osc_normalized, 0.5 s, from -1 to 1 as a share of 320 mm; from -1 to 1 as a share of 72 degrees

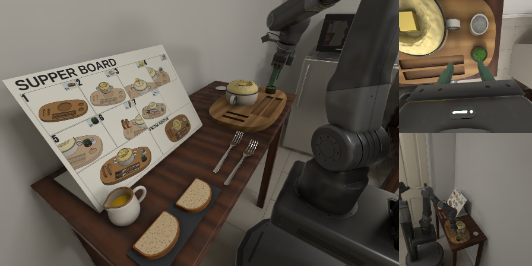R 353 -320 99, 19 -9 -98, 6 -99 11, 58. Base. Camera 122 530 365, 50 -67 -54, -81 -59 -2

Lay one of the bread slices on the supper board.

[-0.025, 0.232, 0.069, -0.118, 0.120, 0.562, -0.13, 0.000, 0.000, 0.000]
